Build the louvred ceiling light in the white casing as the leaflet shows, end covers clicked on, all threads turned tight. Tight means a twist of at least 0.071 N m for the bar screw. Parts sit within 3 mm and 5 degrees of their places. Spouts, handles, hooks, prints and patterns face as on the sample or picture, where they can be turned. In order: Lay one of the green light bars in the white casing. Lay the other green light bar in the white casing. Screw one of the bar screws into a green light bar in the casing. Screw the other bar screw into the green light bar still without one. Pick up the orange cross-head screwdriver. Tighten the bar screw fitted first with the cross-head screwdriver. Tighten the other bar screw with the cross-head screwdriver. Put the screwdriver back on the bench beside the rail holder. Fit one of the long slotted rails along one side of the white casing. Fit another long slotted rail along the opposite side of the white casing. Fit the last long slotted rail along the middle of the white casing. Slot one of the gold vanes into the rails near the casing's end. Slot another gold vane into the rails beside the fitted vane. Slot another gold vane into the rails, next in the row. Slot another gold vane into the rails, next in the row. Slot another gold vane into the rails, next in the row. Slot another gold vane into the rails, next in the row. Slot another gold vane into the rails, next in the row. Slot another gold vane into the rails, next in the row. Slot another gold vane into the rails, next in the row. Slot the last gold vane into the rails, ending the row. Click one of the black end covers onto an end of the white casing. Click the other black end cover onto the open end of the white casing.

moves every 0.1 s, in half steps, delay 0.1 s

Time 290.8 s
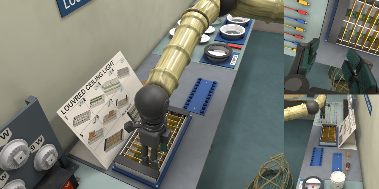C541 R497662357500600500545500589060e560579458

hold
hold
hold
hold
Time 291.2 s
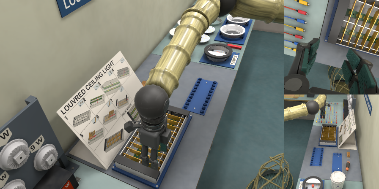C541 R497662357500600500545500589060e560579458

done
